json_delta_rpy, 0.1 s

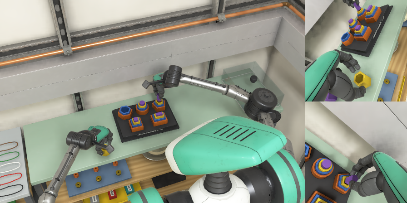R 652 -49 921, 1 -2 -100, 100 -2 1, 9, tips 15 36 125, 24 59 125, 6 59 125, -10 43 56, -22 42 51. L 517 234 864, 7 -6 -100, -75 66 -9, 41, tips 15 -19 124, 24 -74 126, 6 -75 125, -10 -40 66, -21 -39 59. Base. Camera -303 346 1975, 64 -24 -73, -36 -93 0

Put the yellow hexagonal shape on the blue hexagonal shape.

{"right": {"position": {"x": -0.2, "y": 0.0, "z": -4.3}, "grip": 0.00}, "left": {"position": {"x": -0.3, "y": -0.3, "z": -1.7}, "grip": 0.34, "thumb": {"thumb_x": 0.0, "thumb_y": -1.3, "thumb_z": 0.0}, "index": {"index_x": 0.0, "index_y": 2.0, "index_z": 0.0}, "middle": {"middle_x": 0.0, "middle_y": 1.8, "middle_z": 0.0}}}
